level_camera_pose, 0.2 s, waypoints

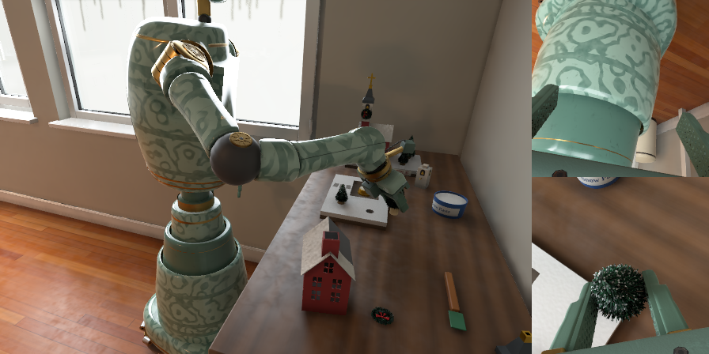R 326 401 740, 56 79 26, 42 -1 -91, 41. L -169 696 1343, -5 82 -57, 100 1 -8, 110. Base. Camera 1323, 1 41 91, 100 -1 0
R581600435556579526542499409041 L458674586495582443600501492110 B500500500

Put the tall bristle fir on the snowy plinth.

R569599437551579534556500417038
